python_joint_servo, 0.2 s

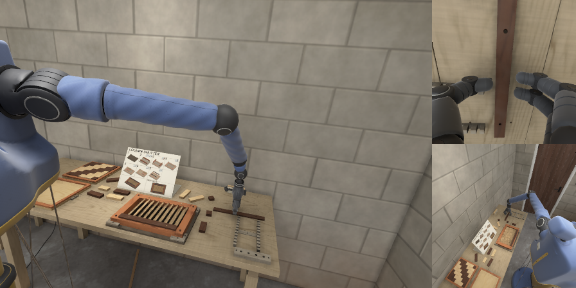R joints 30 88 -74 68 -44 12 96, 405 -1005 30, 6 -2 -100, 94 -35 6, 37, tips 0 -30 159, 15 29 160, -15 29 160. Torso joints 922. Base. Camera -637 -641 790, 94 -18 -29, -16 -98 9
arm.servo_j([0.526, 1.530, -1.286, 1.189, -0.776, 0.217, 1.677])
arm.gripper.move(0.037)
arm.move_thumb(0.000, -0.030, 0.159)
arm.move_index(0.015, 0.029, 0.160)
arm.move_middle(-0.015, 0.029, 0.160)
torso.move(0.922)
base.move(0.000, 0.000, 0.000)

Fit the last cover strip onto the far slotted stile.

arm.servo_j([0.521, 1.522, -1.287, 1.182, -0.770, 0.217, 1.677])
arm.move_middle(-0.015, 0.029, 0.161)
